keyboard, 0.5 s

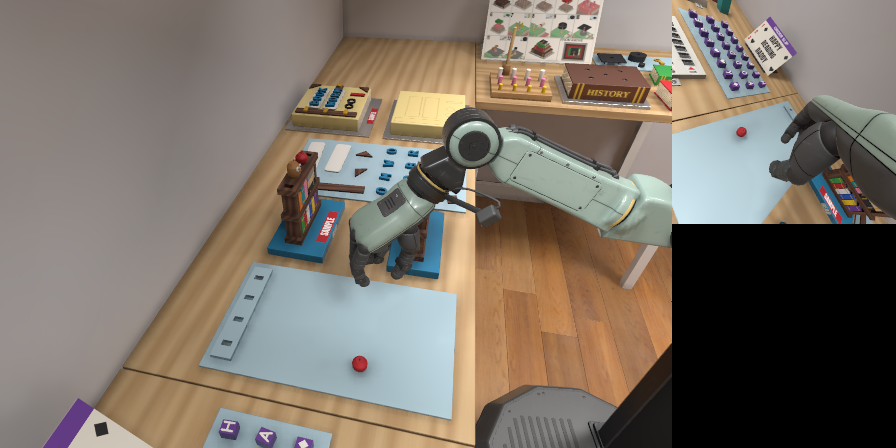R 56 536 484, -2 100 5, -97 0 -26, 21, tips 20 28 149, 20 85 150, 8 52 90, -13 48 79. Camera 690, -2 66 75, 100 3 0

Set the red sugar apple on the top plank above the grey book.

> a34 f79 s73 k3 e11 x1
